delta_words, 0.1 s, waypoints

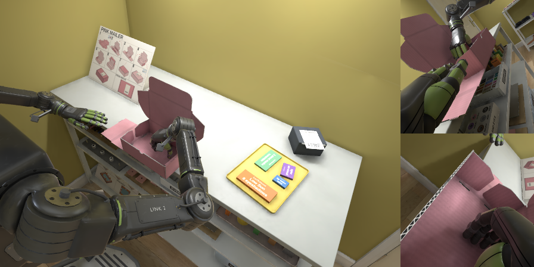R -107 727 684, 5 100 8, -82 -1 58, 53, tips 15 13 124, 21 81 125, 4 81 125, -13 80 121, -27 83 110. L -437 733 786, 49 86 -11, -84 50 20, 30, tips 55 -104 74, 27 -144 97, 4 -153 101, -17 -144 97, -40 -123 85. Base. Camera 1565, 4 67 74, 100 -7 0

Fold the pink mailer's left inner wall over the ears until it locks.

R right 1 down 12 near 3 tipaway 0 close 15t500505500i500500500m500500500r500500500l500500500 L left 4 down 6 away 2 tipnear 1 ccw 3 tipright 4 open 1t499499500i500500500r500500501l500501500 B500500500
